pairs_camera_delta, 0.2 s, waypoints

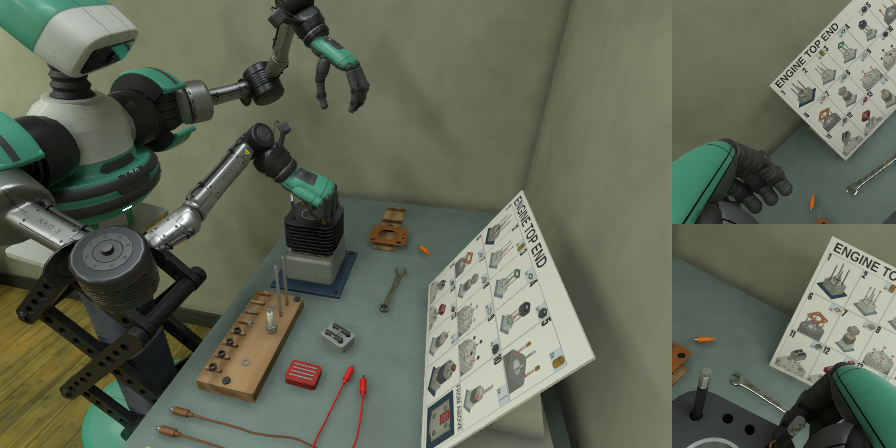R -27 -15 847, 12 73 67, 96 8 -26, 2, tips 15 35 125, 16 59 125, 7 45 63, -11 43 56, -22 42 51. L 6 -260 840, 1 87 50, -90 -20 38, 52, tips 15 -13 124, 21 -81 126, 4 -81 125, -13 -81 122, -27 -83 109. Base. Camera 582, -1 -87 -49

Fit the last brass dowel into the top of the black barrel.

R: position x=-3 y=-3 z=-13 grip=+2 thumb thumb_x=+0 thumb_y=-2 thumb_z=+0 index index_x=+0 index_y=+0 index_z=+0 middle middle_x=+0 middle_y=+0 middle_z=+0 ring ring_x=+0 ring_y=+0 ring_z=+0 little little_x=+1 little_y=+0 little_z=+0 | L: position x=+0 y=+1 z=+0 rotation rx=+0.1 ry=-0.8 rz=+0.1 grip=+1 thumb thumb_x=+0 thumb_y=+0 thumb_z=+0 index index_x=+0 index_y=+0 index_z=+0 middle middle_x=+0 middle_y=+0 middle_z=+0 ring ring_x=+0 ring_y=+0 ring_z=+0 little little_x=-1 little_y=+0 little_z=+0 | base forward=+0 left=+0 turn_left=+0.0
